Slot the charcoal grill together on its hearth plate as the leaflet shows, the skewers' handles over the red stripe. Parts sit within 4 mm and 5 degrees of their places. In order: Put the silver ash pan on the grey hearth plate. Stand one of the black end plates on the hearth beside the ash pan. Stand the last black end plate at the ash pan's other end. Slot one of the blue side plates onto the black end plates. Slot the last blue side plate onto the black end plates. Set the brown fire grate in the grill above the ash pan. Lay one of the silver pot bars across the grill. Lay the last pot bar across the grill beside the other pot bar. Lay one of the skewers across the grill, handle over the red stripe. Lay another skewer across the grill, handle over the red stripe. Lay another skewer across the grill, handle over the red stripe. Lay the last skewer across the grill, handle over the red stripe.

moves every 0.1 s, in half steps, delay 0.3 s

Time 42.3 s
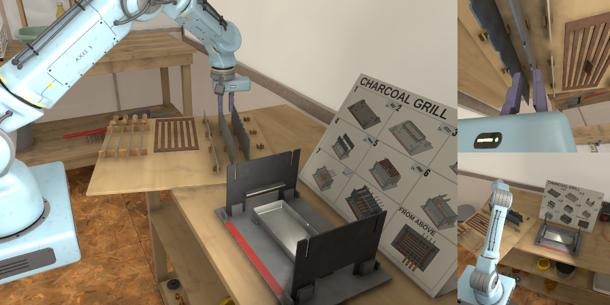C528 R495596499499600500401499486018e455509438

R500506500
R500516500
R502530500500498500500
R502538500
R502540500
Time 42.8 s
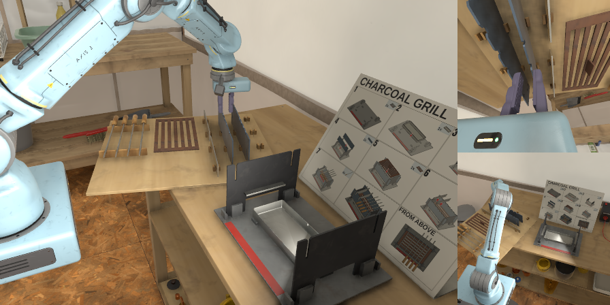C528 R495597499499600500401499486018e456510438

R502538500
R504530500
R504518500
R504510500
R502504500
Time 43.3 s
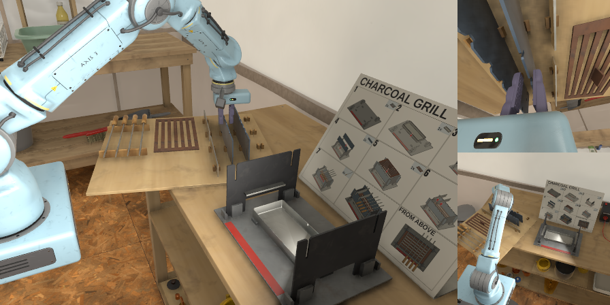C528 R495607499499600500401499485018e459514440

hold
R500498500500500500482
hold
hold
hold
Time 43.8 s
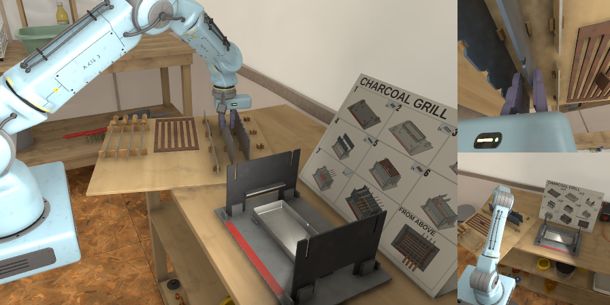C528 R496608499499600500401499485018e459515440

R500498500
R500490500
R500476500e499490488
R500448498502502500500
R503426492500506500500
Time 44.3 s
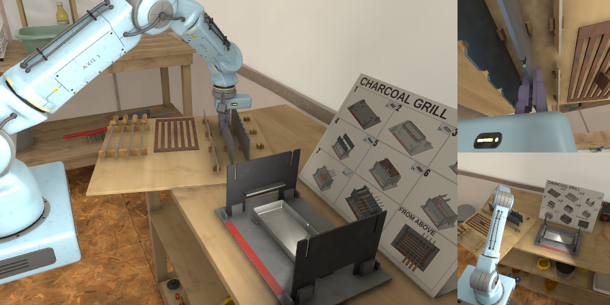C528 R496608499499600500401499485003e459515440

R510408479500518500500
R518408465500528500500
R525428456500534500500
R523456456500536500500
R525474454500536500500
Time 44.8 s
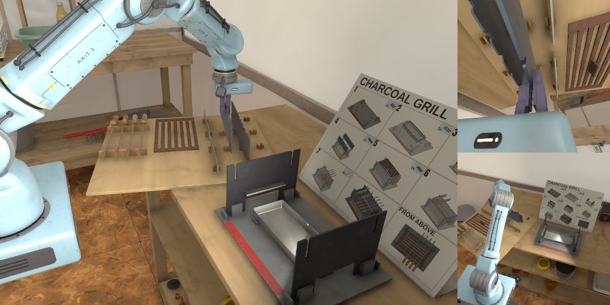C528 R497592496499600500400499494003e455506434

R525478452500538500500
R523482456500536500500
R523482454500536500500
R523480454500536500500
R523480454498538500500
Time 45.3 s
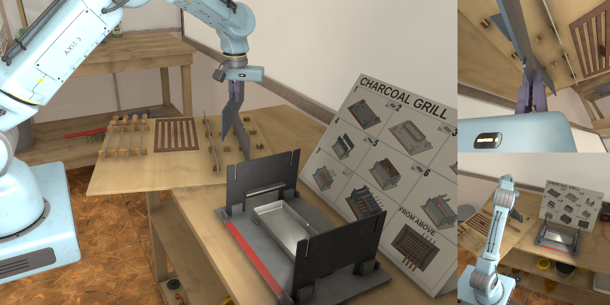C528 R504582484499600500404499529003e453501427

R523482456498536500500
R523480456500536500500
R525480454500536500500
R523482454500536500500
R523482454500536500500
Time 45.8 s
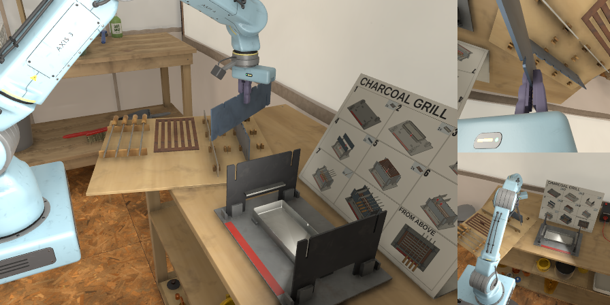C528 R511577470499600500422499563003e451498423

R523480454500536500500
R525480454500536500500
R523482456500536500500
R523482454500538500500
R523484454500538498500
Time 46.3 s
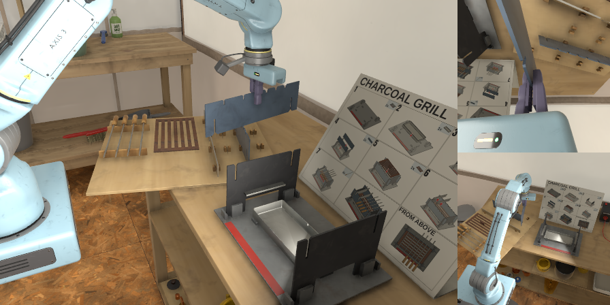C528 R517573459499600500446499584003e451496418

R525490454500536500500
R523494456500536500500
R523496456500536500500
R523494454500536500500
R525496454500536500500
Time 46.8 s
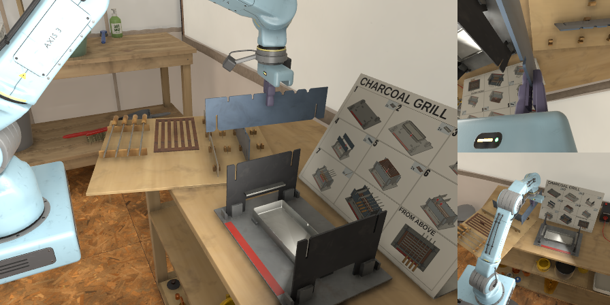C528 R524570446499600501478499598003e452496415

R525496454498536500500e513510483
R523496456500536500500
R523496452500538500500
R523496454500536500500
R523494456500536500500
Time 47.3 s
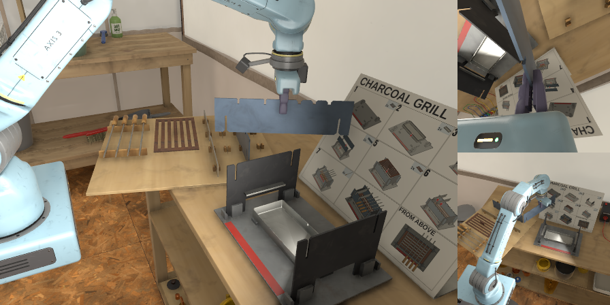C528 R531570432499600501517499599003e455499411

R523494454500536500500
R523496456500536500500
R523496456500536500500
R525496454500536500500
R523496454500536500500
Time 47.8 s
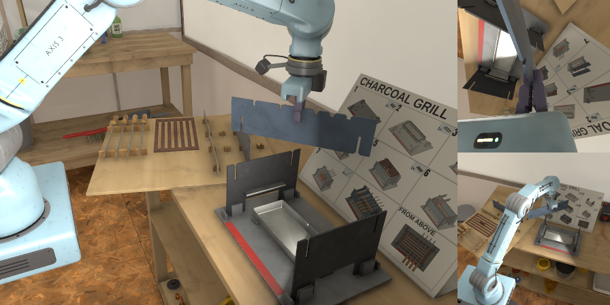C528 R537570420499600501550500587003e459502408

R523496454498538500500
R523494454498538498500
R523496454500536498500
R523500456500534500500
R518504465500528500500
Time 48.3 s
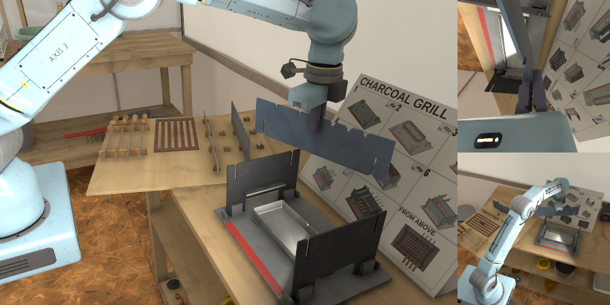C528 R543569409499600500575500566003e463507405

R514512475500520500500
R507516482500512500500
R503512492500506500500
hold
hold
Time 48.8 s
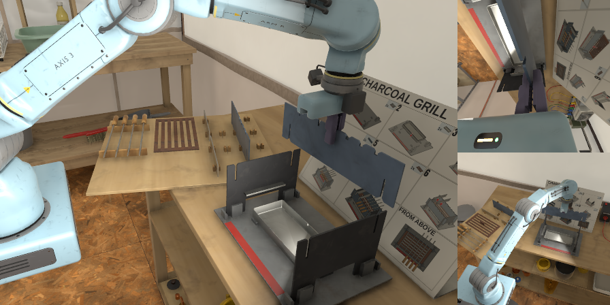C528 R548571399499600501590500545003e468512402

hold
R500502502
R500510504
R500516504
R500518502
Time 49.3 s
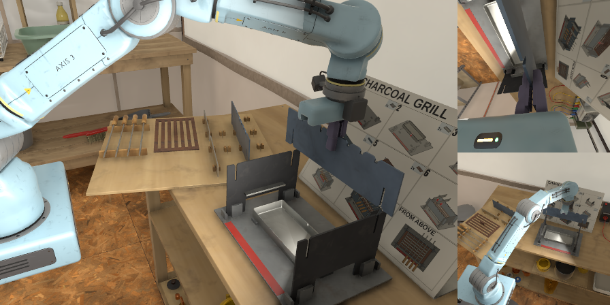C528 R548573398500600501590500543003e468512402

R500522500
R500526500
R498534500
R498544500
R500548500
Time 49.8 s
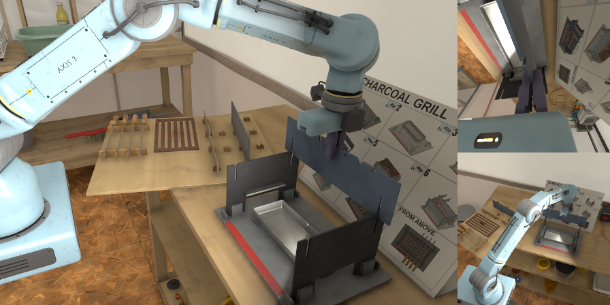C528 R549580399500600501590500543003e469513402

R500546500
R500540502
R498534500
R498520500
R500510500
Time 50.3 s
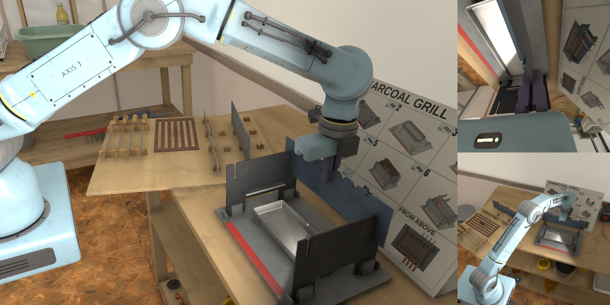C528 R548592399499600501590500543003e471517402

R500502500
hold
hold
R500502500498500500512
hold
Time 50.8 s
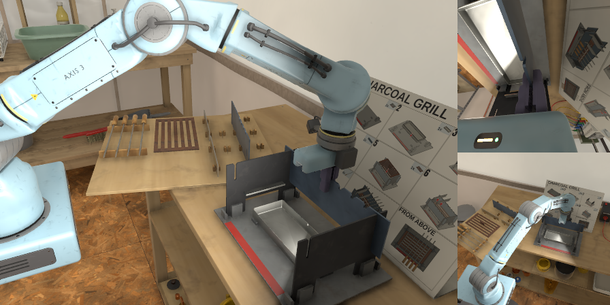C528 R548596399499600501590500543003e472518402

hold
hold
R500490500
R502474500
R499452510
R492432526500502500500
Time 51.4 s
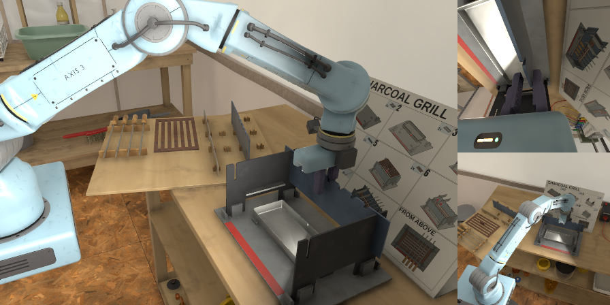C528 R548596399499600501590500543018e472518402

R480440551500504500500
R469474578500506500500
R463500596500508500500
R461508598500508500500
R459512601500508500500e475482546
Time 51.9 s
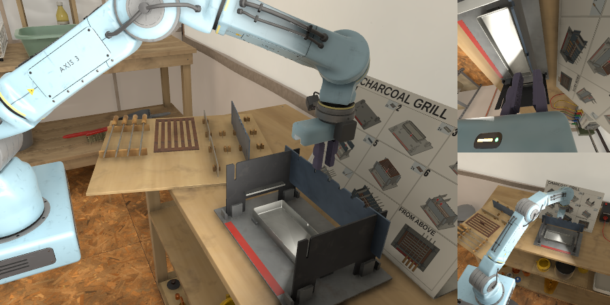C528 R545583410500600501591500541018e466511408

R459510599500508500500
R459510601502508500500
R461510602502508500500
R461512600500510500500
R461512598500510500500
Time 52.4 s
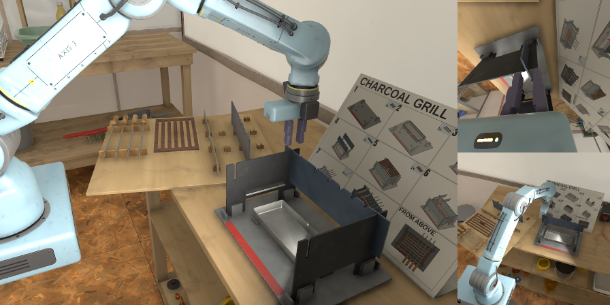C528 R535585434500600500594500534018e459506422

R459510601500508500500
R461510598500508500500
R461510600500508500500
R461510600500508500500
R461512602500508500500
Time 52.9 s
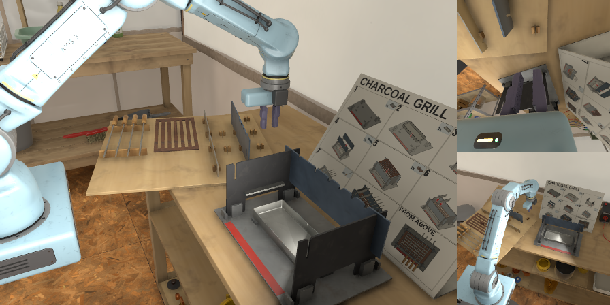C528 R523589464500600500597500525018e453506437

R459512599500508500500
R461512596502508500500
R466516584502506500500
R475520564500504500500
R483520543500504500500
